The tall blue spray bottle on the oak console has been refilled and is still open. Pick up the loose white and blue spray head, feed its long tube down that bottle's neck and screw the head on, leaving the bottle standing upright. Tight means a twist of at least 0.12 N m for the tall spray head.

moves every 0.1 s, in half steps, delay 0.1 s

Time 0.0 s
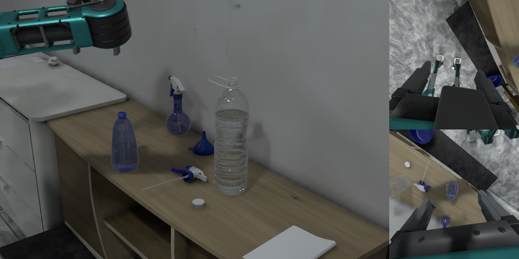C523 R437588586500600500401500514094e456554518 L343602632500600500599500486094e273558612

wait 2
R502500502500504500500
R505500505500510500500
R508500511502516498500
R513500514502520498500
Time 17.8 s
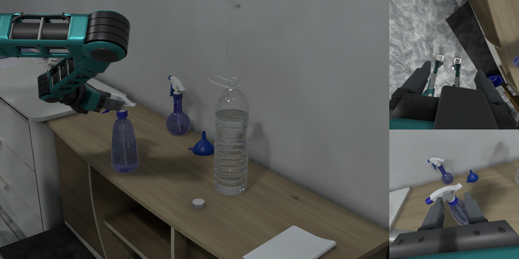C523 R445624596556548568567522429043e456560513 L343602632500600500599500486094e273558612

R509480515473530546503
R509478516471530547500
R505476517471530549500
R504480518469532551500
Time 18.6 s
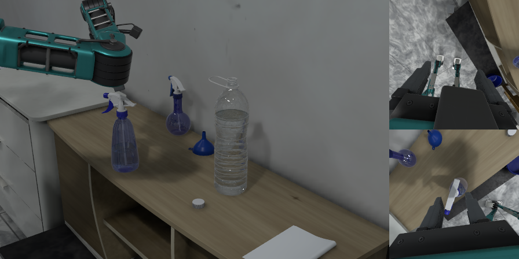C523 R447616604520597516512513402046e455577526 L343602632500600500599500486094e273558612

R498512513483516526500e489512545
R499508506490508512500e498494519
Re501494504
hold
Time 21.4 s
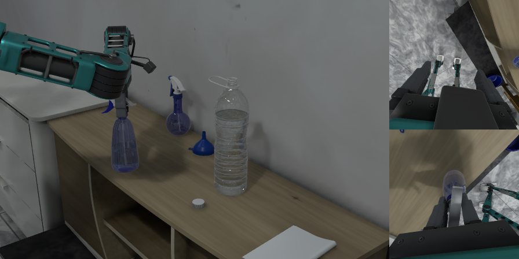C523 R448638607500600500497500400030e451587534 L343602632500600500599500486094e273558612

R500502500
R500508500
R500514500
R500516500
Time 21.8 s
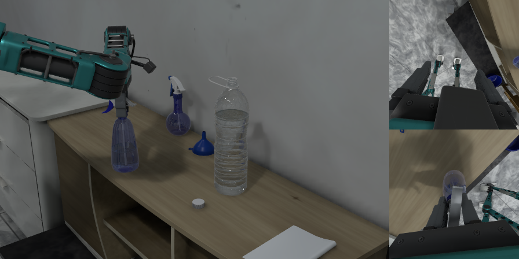C523 R448638607500600500497500400030e451587534 L343602632500600500599500486094e273558612

R500516500500510500500
R500516500500532500500
R500516500500556500500
R500516500500578500500
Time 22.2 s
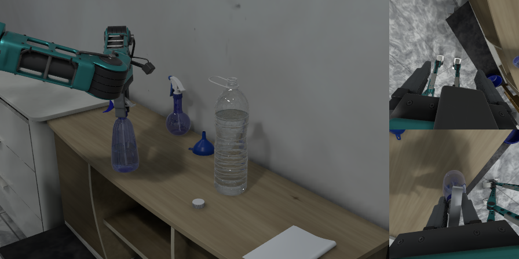C523 R448638607500600500480500402030e451587534 L343602632500600500599500486094e273558612

R500516500500592500500
R500516500500594500500
R502516500500594500500
R502516500500596500500
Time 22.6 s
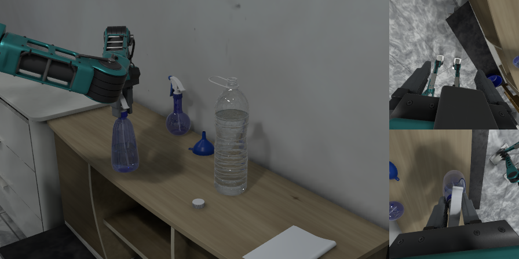C523 R447638607500600500424500436030e450589534 L343602632500600500599500486094e273558612

R502516502500596500500
R502516502500594500500
R502516500502596500500
R502516500502596500500
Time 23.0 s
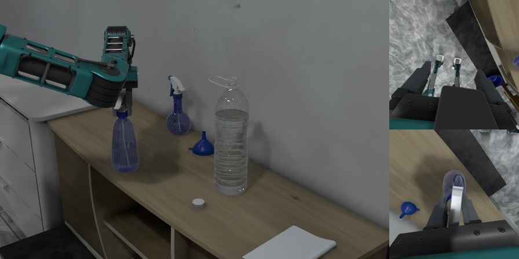C523 R447638607500600500400500502030e449592534 L343602632500600500599500486094e273558612

R502516502500596500500
R502516500500596500500
R502514500502596500500
R502516500500594500500
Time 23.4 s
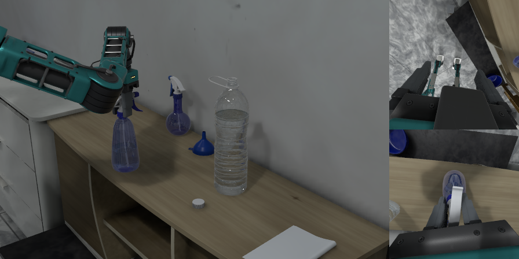C523 R447638607500600500426500567030e447595535 L343602632500600500599500486094e273558612

R502516500500596500500
R500514498500596500500
R500516498500596500500
R500516498500594500500
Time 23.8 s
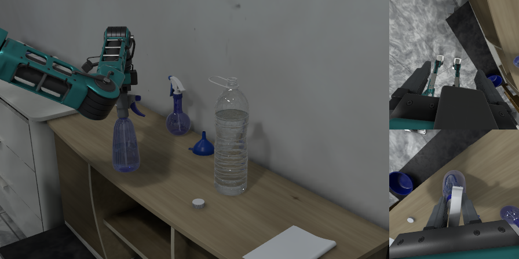C523 R448638607500600500489500599030e445599536 L343602632500600500599500486094e273558612

R502516498500594500500
R502516498500596500500
R500516498500596500500
R500516498500596500500
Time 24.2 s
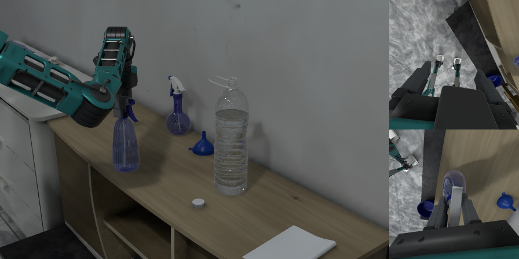C523 R448638607500600501557499582030e441604537 L343602632500600500599500486094e273558612

R500516498500584500500
R500514498498568500500
R500514498498546500500
hold
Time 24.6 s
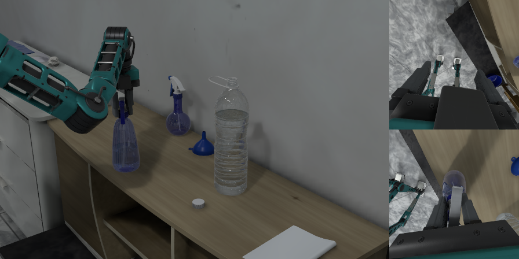C523 R448638608500600501592500538030e436609539 L343602632500600500599500486094e273558612

hold
hold
R500508498498502500516
R500504500
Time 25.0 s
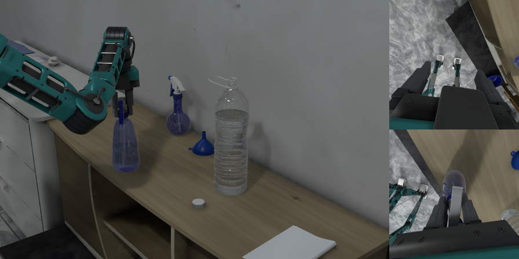C523 R448638608500600501594500534030e436610540 L343602632500600500599500486094e273558612

R500502500
R500494500
R500482500
R500466500e518478500
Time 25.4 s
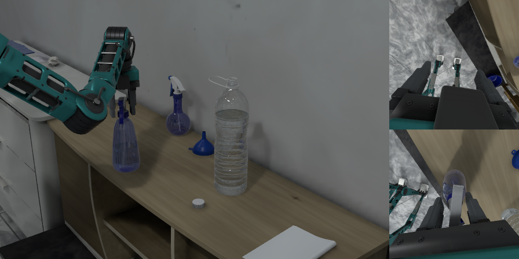C523 R448638607500600500594500533046e436610540 L343602632500600500599500486094e273558612

R500444500e540450496
R500428498500496500500e548434495
R500432498500478500500e540438496
R500450498500456500500e532446496
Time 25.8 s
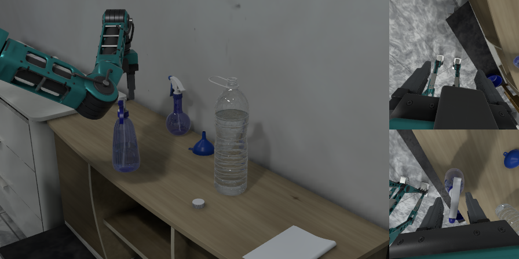C523 R448625607500600500593500537046e443601540 L343602632500600500599500486094e273558612

R500472500500428500500e534438487
R500488500500406500500e536426478
R502496498500396500500e529434480
R502498498500394502500
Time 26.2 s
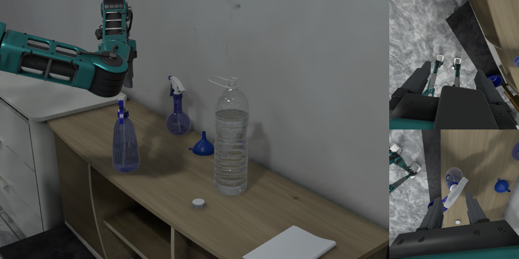C523 R448619607501600500557499582046e450586537 L343602632500600500599500486094e273558612

R500500500500394502500
R500500502500394500500
R500498502500392500500
R500498500498392500500
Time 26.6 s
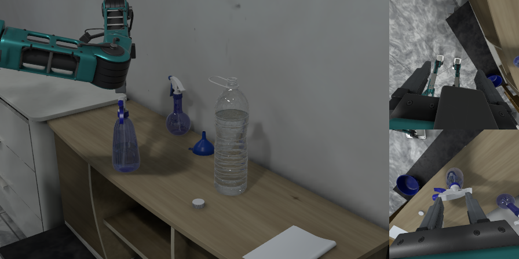C523 R448619607500600500479500598046e452581535 L343602632500600500599500486094e273558612

R500498500500394500500
R500500500500394500500
R500500500500394498500
R500500500500394500500
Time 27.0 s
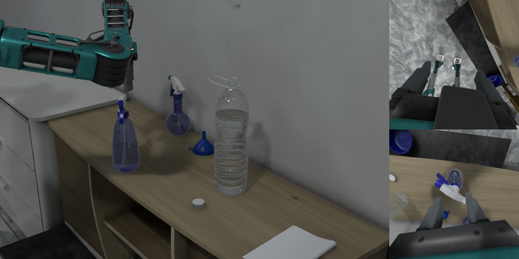C523 R447619607500600500414500551046e453580535 L343602632500600500599500486094e273558612

R500500500500392500500
R500500500500392500500e504488497
R500500500500394500500
R500500500500394498500
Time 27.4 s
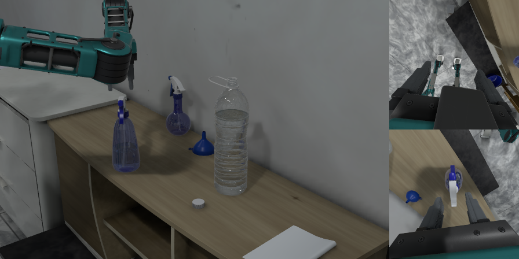C523 R447619607500600500404500472046e453578535 L343602632500600500599500486094e273558612

R500500500500392498500
R500500500500392500500
R500502500500394500500
R500502500500394500500
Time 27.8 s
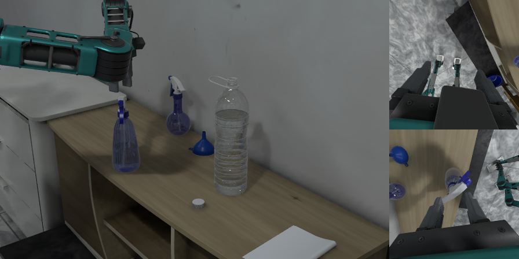C523 R448619607500600500454500411046e453577535 L343602632500600500599500486094e273558612

R500502500500394500500
R500502500500394500500
R500502500500394500500
R500502500500394500500
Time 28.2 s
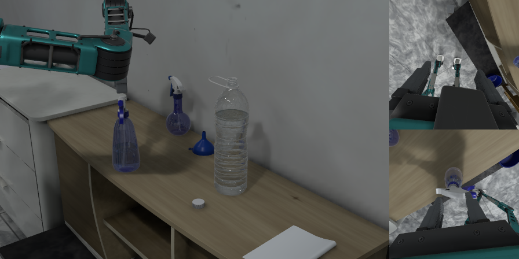C523 R447619607500600500533500406046e454577535 L343602632500600500599500486094e273558612

R500502500500394498500
R500502500500400498500
R500502500500422500500
R500502500500448500500
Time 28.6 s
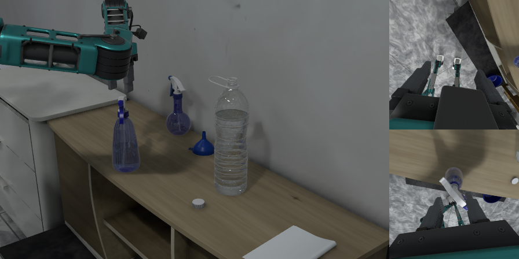C523 R447620607501600500586500449046e454576535 L343602632500600500599500486094e273558612

R500500500500474500500
R500500500500492500500
hold
hold
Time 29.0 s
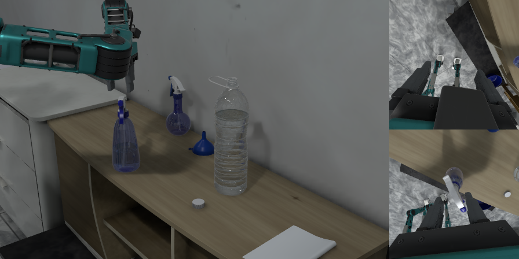C523 R447620607500600500596500472046e454576534 L343602632500600500599500486094e273558612

R502510502
R502522502
R503542504
R503558504
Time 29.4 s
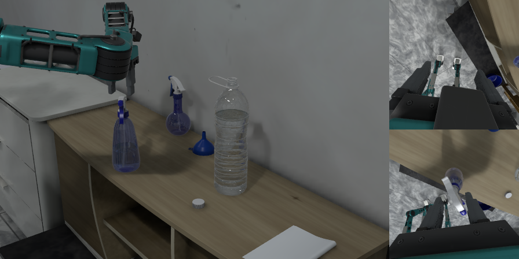C523 R448623607500600500596500471046e454577534 L343602632500600500599500486094e273558612

R502564502
R500556500
R500540500
R500524500
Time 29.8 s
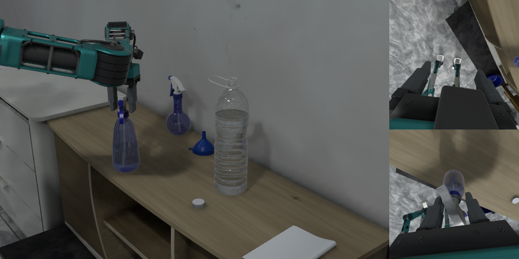C523 R448636608500600500596500471046e453580534 L343602632500600500599500486094e273558612

R500510500
hold
hold
R500500500500500502460
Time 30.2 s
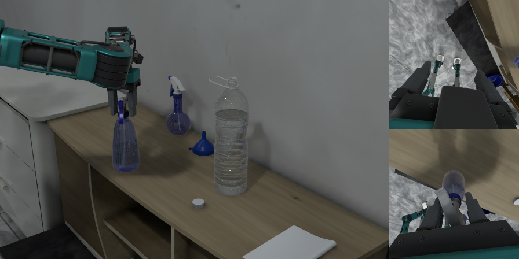C523 R448638608500600500596500471046e453581534 L343602632500600500599500486094e273558612

R500500500500500502460
R500500500500500500460
R500500500500500500460
R500500500500500500465
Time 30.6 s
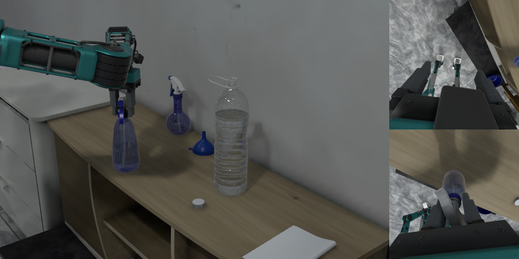C523 R448638608500600500596500471031e453581534 L343602632500600500599500486094e273558612

hold
hold
hold
hold
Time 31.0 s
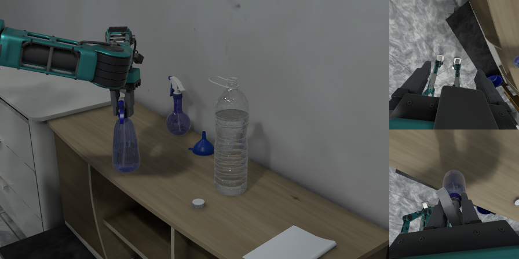C523 R448638608500600500596500471030e453581534 L343602632500600500599500486094e273558612

hold
R500502500
R500508500
R500514500
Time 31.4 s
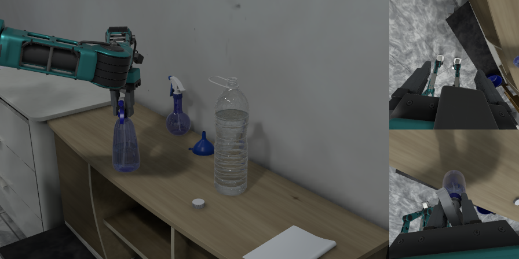C523 R448638608500600500596500471030e453581534 L343602632500600500599500486094e273558612

R502518500
R502522500500512500500
R502524500500532500500
R502526500500556500500
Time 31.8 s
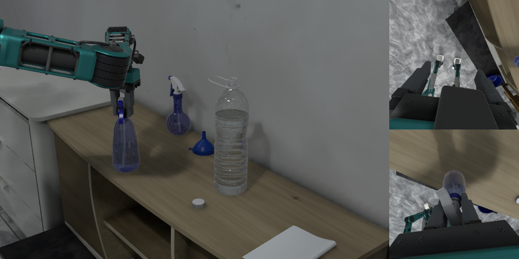C523 R448638608500600500594500465030e452582534 L343602632500600500599500486094e273558612

R502526500500578500500
R502526500500590500500
R502526500500594500500
R502526500500596500500
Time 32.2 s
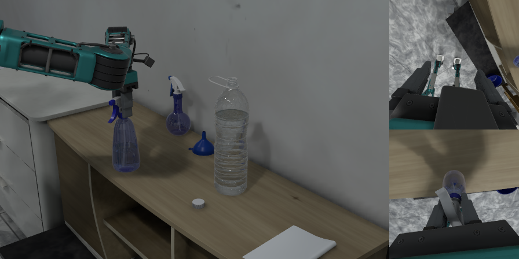C523 R448639608500600500558500419030e452583534 L343602632500600500599500486094e273558612

R502526500500594500500
R502526500500594500500
R502526500500596500500
R502526500500596500500
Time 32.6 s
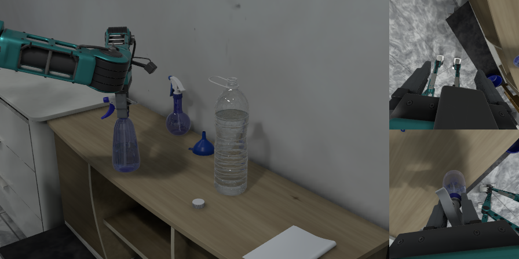C523 R448639608500600500499500400030e452584535 L343602632500600500599500486094e273558612

R502526500500594500500
R502526500500594500500
R502528500500594500500
R502528500500596500500
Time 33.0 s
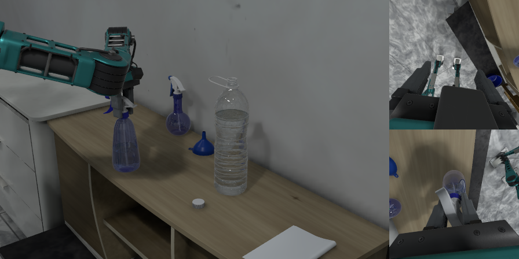C523 R448639608500600500428500431030e451586535 L343602632500600500599500486094e273558612

R502526500500596500500
R502526500500594500500
R502528500500594500500
R502528500500594500500
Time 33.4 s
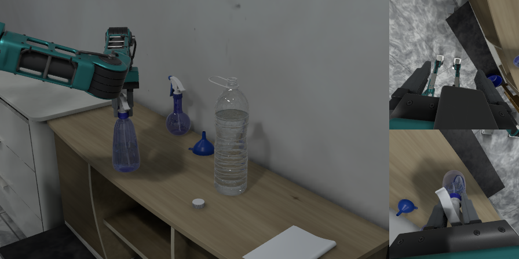C523 R448639608500600500400500496030e450588535 L343602632500600500599500486094e273558612

R502526500500596500500
R502526500500596500500
R502528500500594500500
R502528500500594500500
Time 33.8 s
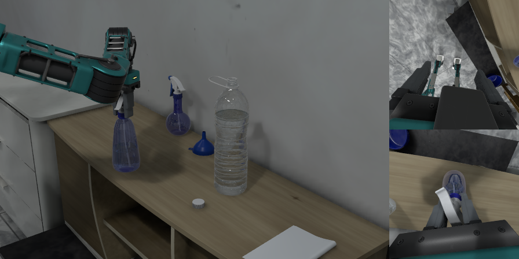C523 R448639608499600500422500562030e450590535 L343602632500600500599500486094e273558612

R502528500500596500500
R502526500500596500500
R502528500500594500500
R502528500500594500500
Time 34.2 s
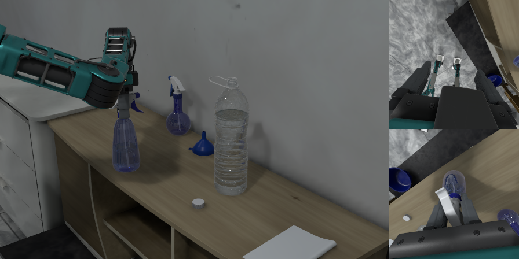C523 R448639608499600500473500596030e448593535 L343602632500600500599500486094e273558612

R502526500500594500500
R502526500500596500500
R502528500500596500500
R502528500500592500500
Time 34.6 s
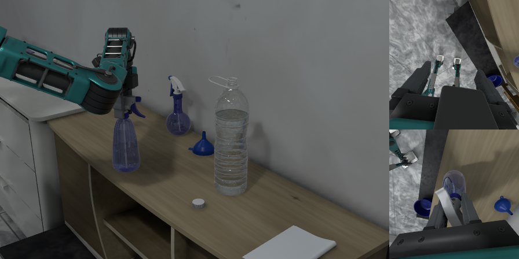C523 R448639608500600500551500586030e446596535 L343602632500600500599500486094e273558612

R502528498498578500500
R500528498498562500500
R500528498500538500500
hold
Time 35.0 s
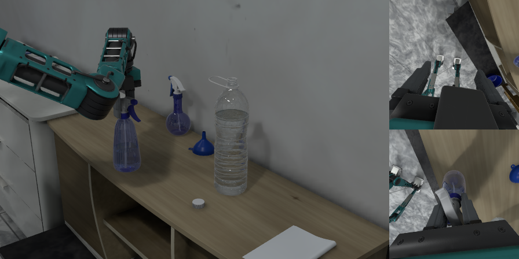C523 R448639608500600500587500549030e444600536 L343602632500600500599500486094e273558612

hold
R500514500498502500516
R500502500
R500500500
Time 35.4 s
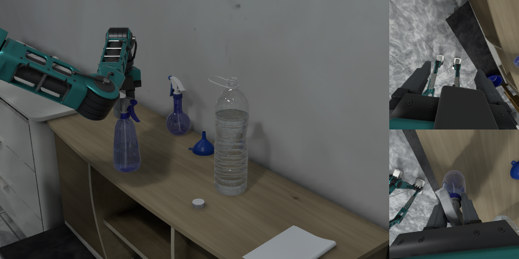C523 R449639608500600499588501547033e444600536 L343602632500600500599500486094e273558612

R500494500
R500482500
R500466500
R500442502e516470507
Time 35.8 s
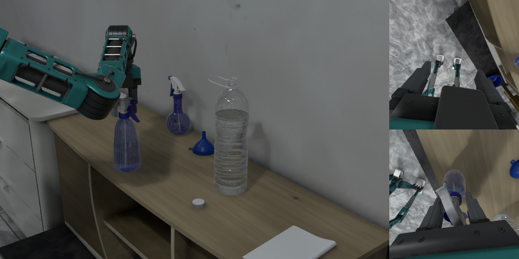C523 R449637608500600499588500547046e444599536 L343602632500600500599500486094e273558612

R498424500500500500513e525448505
R495418493e528440498
R486420482500500500521e527440491
R475430468e528438476
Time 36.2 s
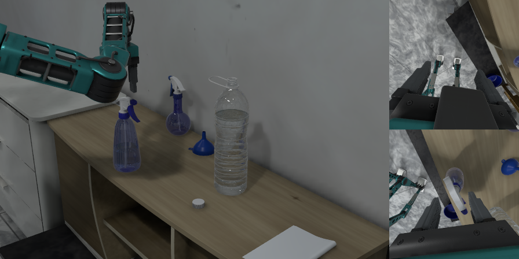C523 R448620607500600500588500547062e449590537 L343602632500600500599500486094e273558612

R467442460e526436466
R470458463e518446470
R478472474e511464475
R489488486e505482487
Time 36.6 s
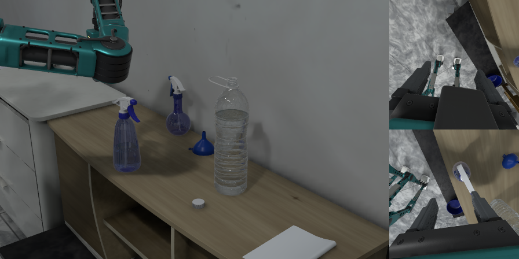C523 R441608599501600500588499547070e454577531 L343602632500600500599500486094e273558612

hold
hold
hold
hold
